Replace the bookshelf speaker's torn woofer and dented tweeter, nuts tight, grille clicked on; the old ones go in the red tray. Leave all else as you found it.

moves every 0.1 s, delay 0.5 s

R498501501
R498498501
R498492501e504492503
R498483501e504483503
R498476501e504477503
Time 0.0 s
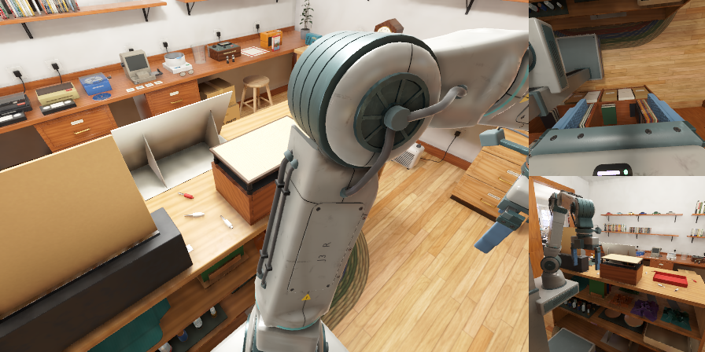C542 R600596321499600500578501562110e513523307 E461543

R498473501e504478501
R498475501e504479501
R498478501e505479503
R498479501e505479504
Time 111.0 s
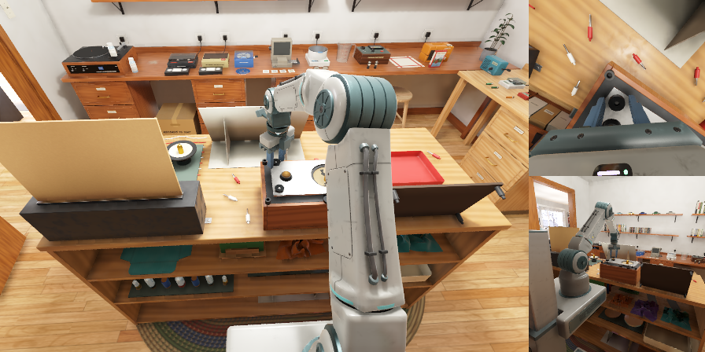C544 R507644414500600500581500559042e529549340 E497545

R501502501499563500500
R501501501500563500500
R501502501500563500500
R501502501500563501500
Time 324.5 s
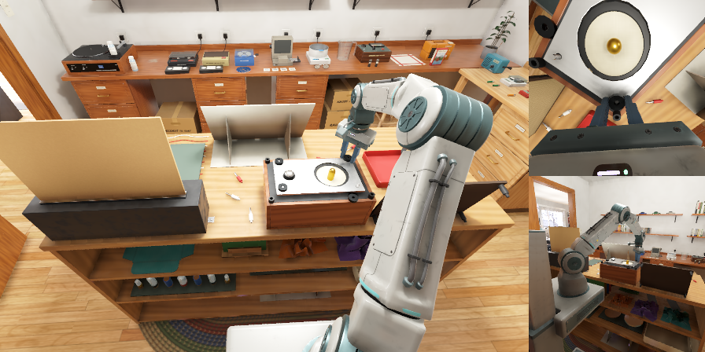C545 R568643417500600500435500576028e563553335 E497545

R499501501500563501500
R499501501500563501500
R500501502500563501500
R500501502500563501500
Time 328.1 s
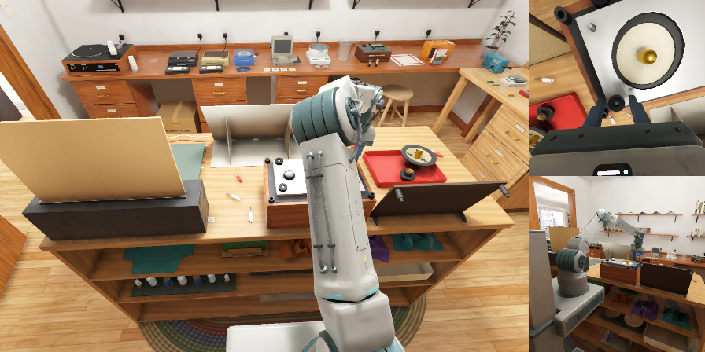C545 R568644416500600500400500506044e523559346 E497545

R501499500500437500500
R500500500500437499500
R500500501500437499500
R500500500500437500500
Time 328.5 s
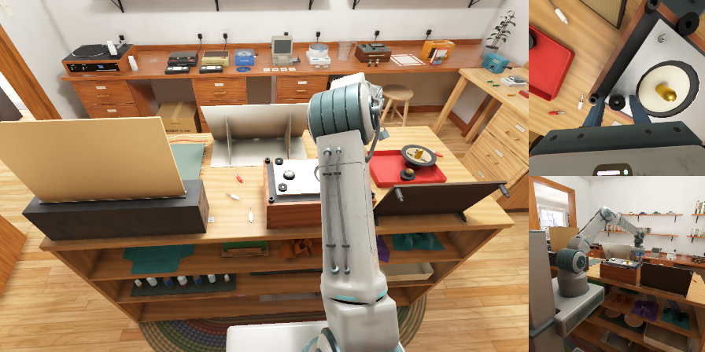C545 R568644417500600500431500427044e529556344 E497545

R500499500500437500500
R500500500500437499500
R500500500500437499500
R500500500500437500500
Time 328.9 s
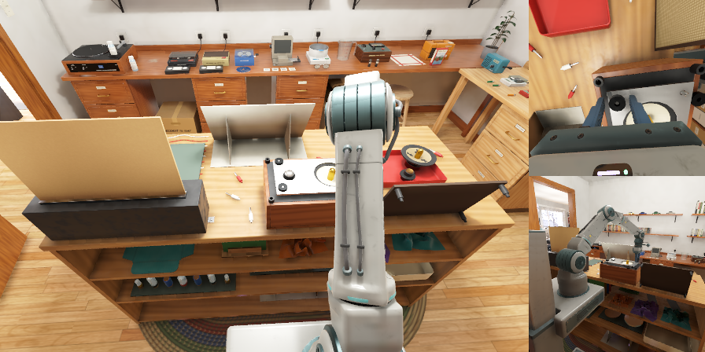C545 R568644417500600500511500401044e535553342 E497545

R500500500500437500500
R500500500500438500500
R500500500500438499500
R500500500500437499500
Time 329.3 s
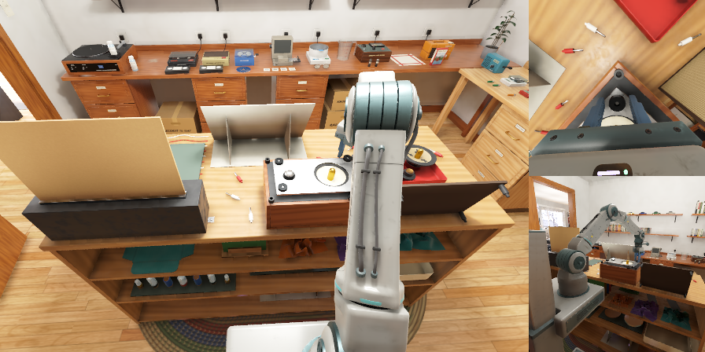C545 R568644417500600500583500445044e541552340 E497545

R500500500500437500500
R500500500500437500500
R501500500501437500500
R500500500501437499500
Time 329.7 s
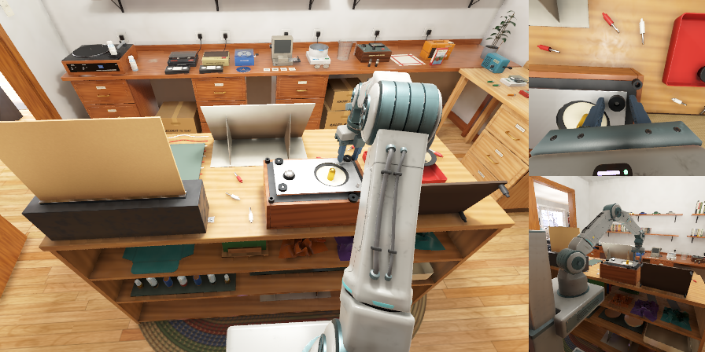C545 R568644417499600500596501527044e548551338 E497545

R500499500501437499500
R500500500500437499500
R501500500500437500500
R500500500500438500500
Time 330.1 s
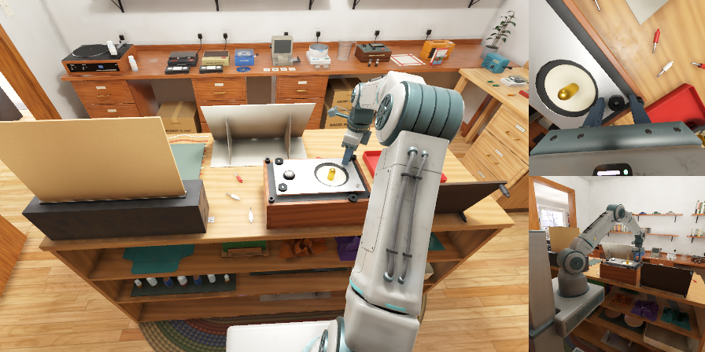C545 R568644417499600500541501591044e554552336 E497545

R500500500500438500500
R500500500501437499500
R500500500501450500500
R500500500500473500500
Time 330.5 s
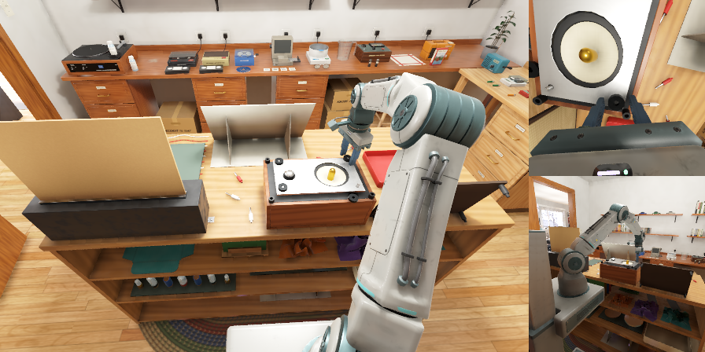C545 R568643417500600500457500590044e561553335 E497545

hold
hold
hold
R500500500500500500460
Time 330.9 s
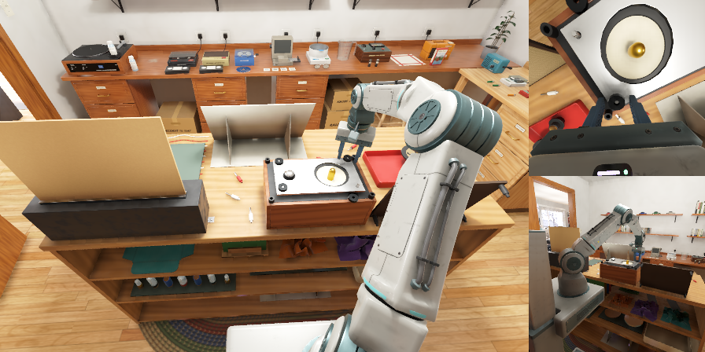C545 R568643417500600500404500526044e567555334 E497545

R500500500500500500460
R500500500500500500468
hold
R500500500500504500500
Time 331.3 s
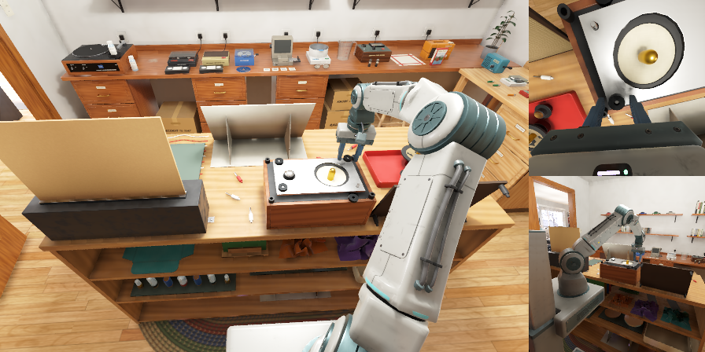C545 R568643417499600500401499513044e569556333 E497545

R500500500500524500500
R500500500500547500500
R500500500500560501500
R500500500500563501500
R500500500500563501500
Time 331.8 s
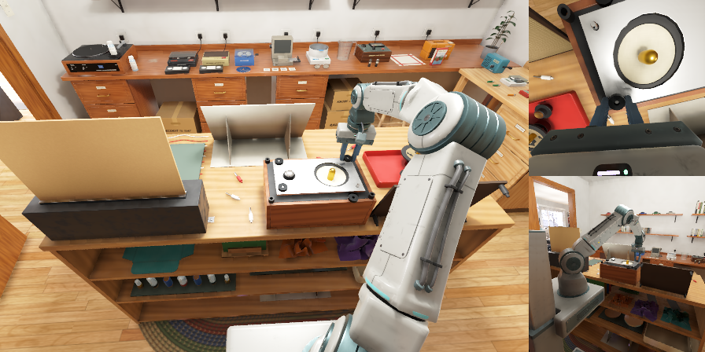C545 R568643417499600500401499513029e569556333 E497545

R499500500500563501500
R499500500500563501500
R499500501500563501500
R499500501500563501500
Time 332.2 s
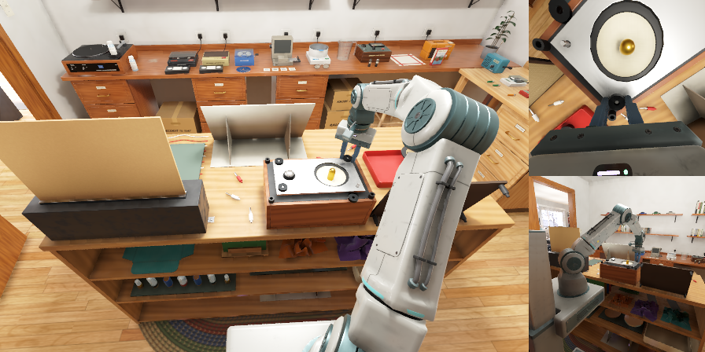C545 R568643417500600500421500561029e565554334 E497545

R499500501500563501500
R499500501500563501500
R500500501500563501500
R500500502500562501500
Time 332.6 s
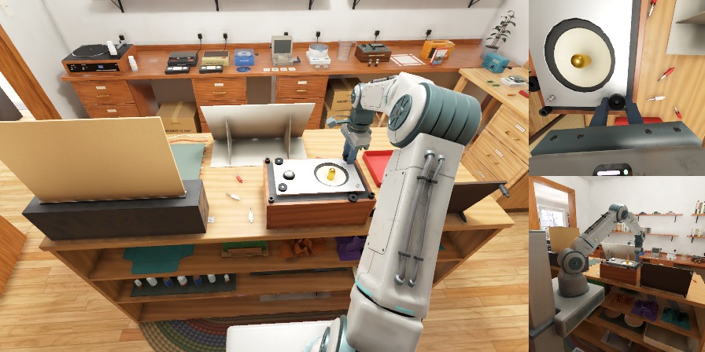C545 R568643416500600500495500600029e558552335 E497545

R500500502500563501500
R500500502500563501500
R500500502500563501500
R500500502500563501500
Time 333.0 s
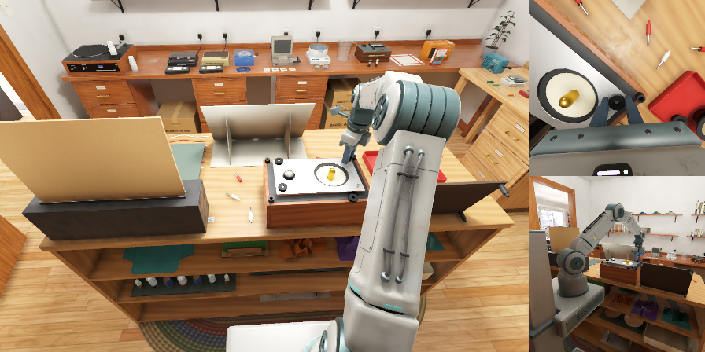C545 R568644416500600500573500568029e552551337 E497545

R501500502500563501500
R501500502501563501500
R501500501501563501500
R501500501501563501500e481504505
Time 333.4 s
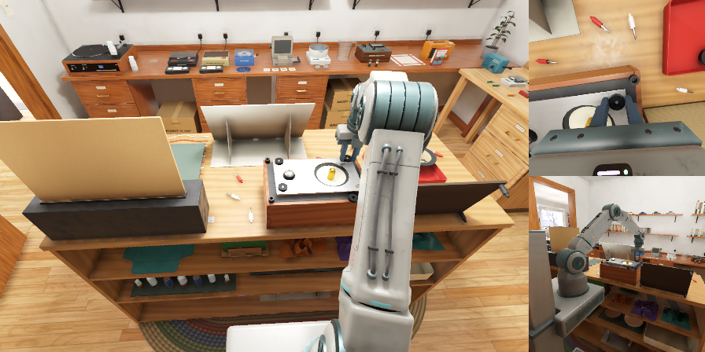C545 R568644416500600500599500488029e546551338 E497545

R501500501501563500500
R501500501501563500500
R501500500500563500500
R501500500500563500500
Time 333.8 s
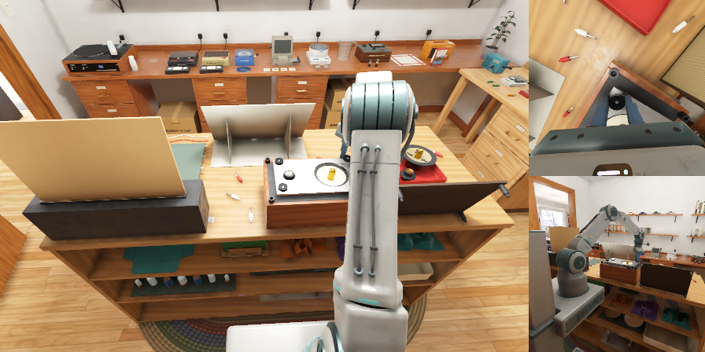C545 R568644416500600499555499417029e539552340 E497545

R501500500500563500500
R501500500500563500500
R501500499500563500500
R501500499500563500500
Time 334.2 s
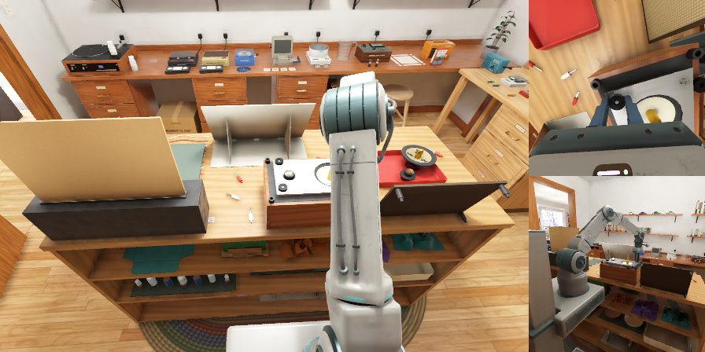C545 R568644417499600499472499404029e532555343 E497545

R501500499500559501500
R500500499500539501500
hold
R500500499500503500500
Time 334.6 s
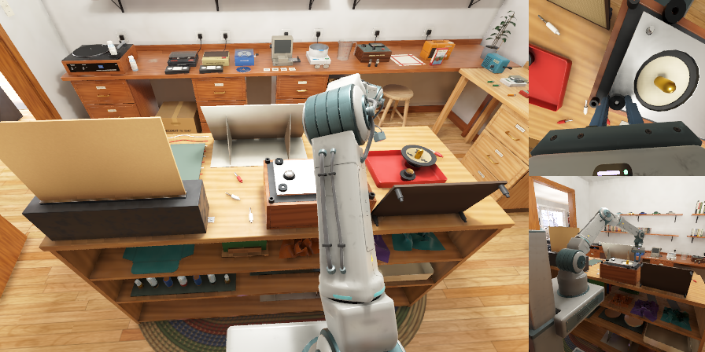C545 R568644417499600500409499459029e526557345 E497545

hold
hold
hold
R500500499500499500513
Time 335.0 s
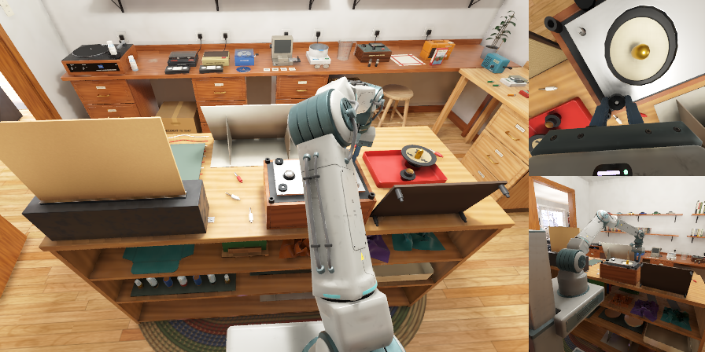C545 R568644417500600500406500533029e521561346 E497545

hold
hold
hold
R500500501500487500500
R500500500500464500500
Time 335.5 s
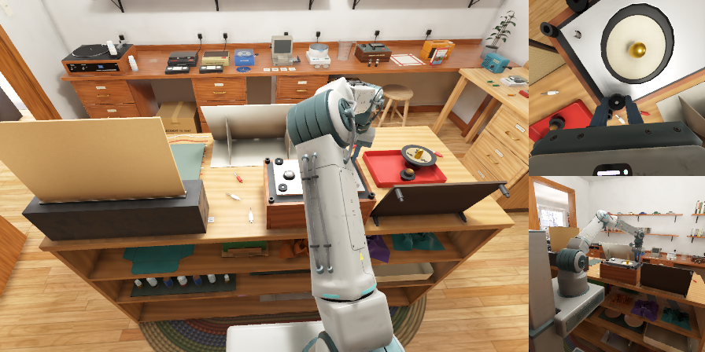C545 R568644417500600500407500536029e521561346 E497545

R500500500500445500500
R501500500500438500500
R500500500500437500500
R500500500500437499500
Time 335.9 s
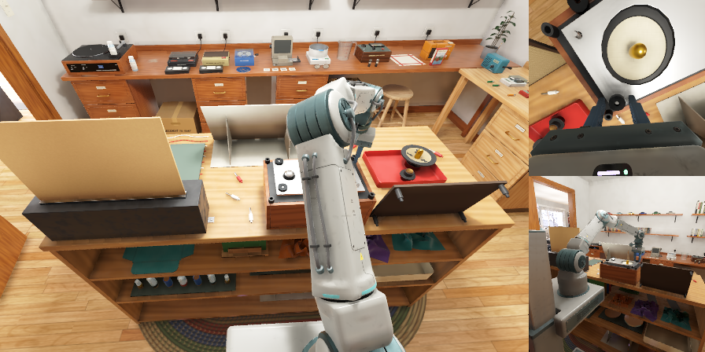C545 R568644416500600500406500535042e521561346 E497545

R500500500500437499500
R500500500500437500500
R500500500500437500500
R501499500500437500500
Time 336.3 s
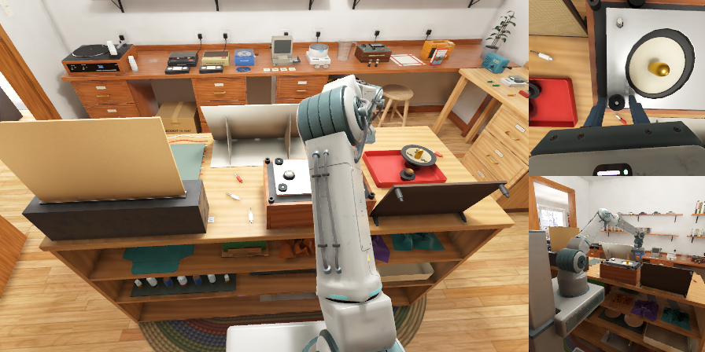C545 R568644417499600500404499473042e526558345 E497545

R500500500500437499500
R500500500500438499500
R500500500500438500500
R500500500500437500500
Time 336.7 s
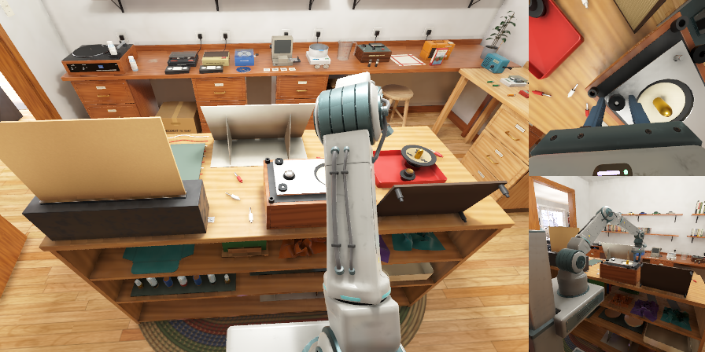C545 R568644417499600500458500409042e532555343 E497545

R500500500500437500500
R500500500500437499500
R500499500500437499500e512499497
R500500500500437500500
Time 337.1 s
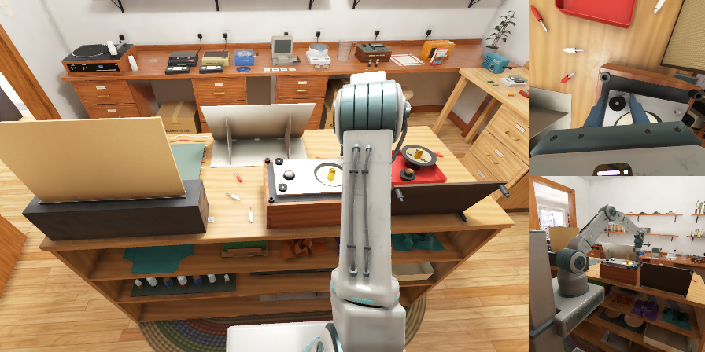C545 R568644417500600500542500409042e538552341 E497545

R500500500500437500500
R501500500500437500500
R500500500501437499500
R500500500501437499500
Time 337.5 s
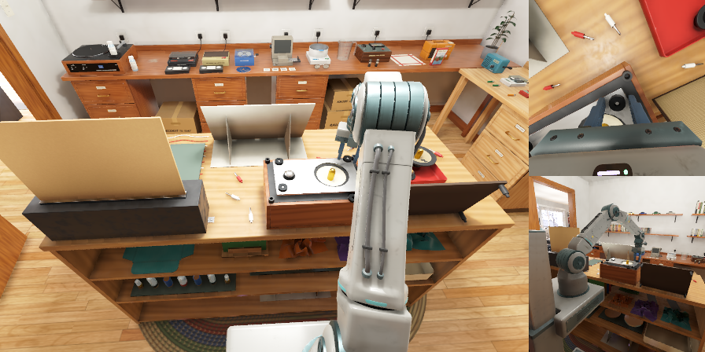C545 R568644417500600500596500474042e545551339 E497545

R500500500500437499500
R500500500500438500500
R500500500500438500500
R500500500500437500500
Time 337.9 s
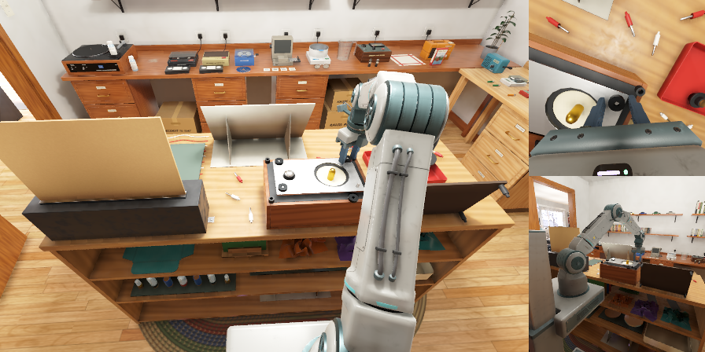C545 R568644417499600500582501557042e551551337 E497545

R500500500501437499500
R500501500501437499500
R500500499501437499500
R500500499500437500500
